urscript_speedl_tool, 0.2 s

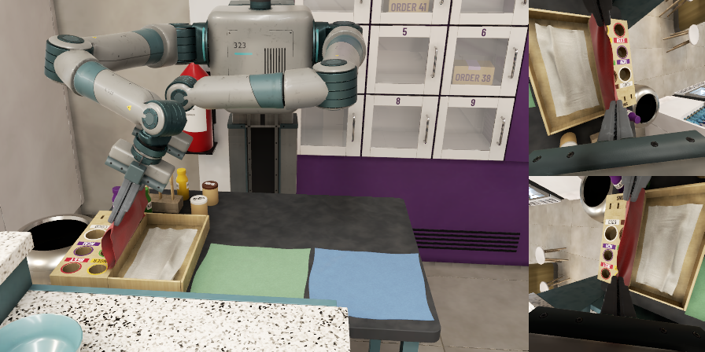R -323 577 1060, -47 88 4, 88 47 -9, 2. L -306 576 1233, -47 88 4, -88 -47 8, 2. Base. Camera 731, 0 41 91, 100 1 0

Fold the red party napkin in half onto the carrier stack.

speedl(in_tool([-0.001, 0.068, 0.029, 0.11, 0.02, -0.01]), a=5) # right
rq_move(255) # right
speedl(in_tool([0.003, -0.068, 0.026, -0.11, -0.02, -0.01]), a=5) # left
rq_move(255) # left
set_base([0.000, 0.000, 0.00])
